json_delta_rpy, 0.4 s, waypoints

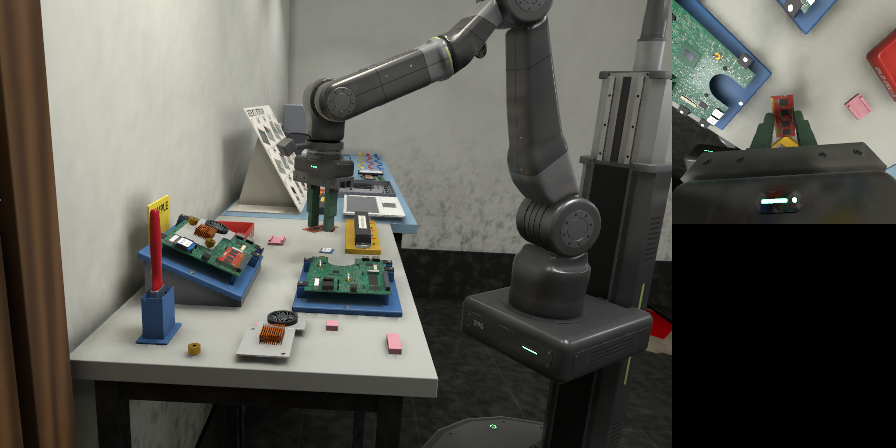R 487 -198 75, 0 -1 -100, 27 -96 1, 29. Camera 988 629 309, -53 -82 -24, -85 53 4

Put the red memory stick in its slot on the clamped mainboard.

{"arm": {"position": {"x": 18.0, "y": 133.8, "z": 0.9}, "rotation": {"roll": 0.3, "pitch": 0.3, "yaw": 26.0}, "grip": 0.23}}
